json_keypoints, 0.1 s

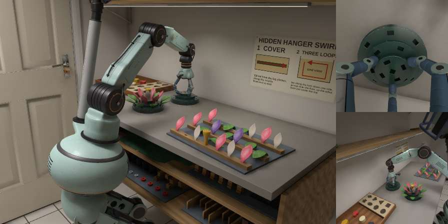R 488 328 53, 1 1 -100, -15 99 1, 66, tips 0 -39 145, 34 22 143, -37 23 143. Base. Camera -261 -1194 499, 37 87 -32, 92 -38 2
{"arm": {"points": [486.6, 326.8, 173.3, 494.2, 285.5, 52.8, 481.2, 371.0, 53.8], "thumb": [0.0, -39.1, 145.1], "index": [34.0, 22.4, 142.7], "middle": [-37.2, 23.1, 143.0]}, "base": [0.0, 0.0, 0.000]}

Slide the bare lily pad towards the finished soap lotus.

{"arm": {"points": [484.3, 320.5, 173.2, 490.0, 286.8, 52.8, 479.4, 357.5, 53.7], "thumb": [0.0, -32.2, 144.2], "index": [21.8, 9.9, 137.7], "middle": [-21.3, 11.3, 138.0]}, "base": [0.0, -0.2, 0.000]}
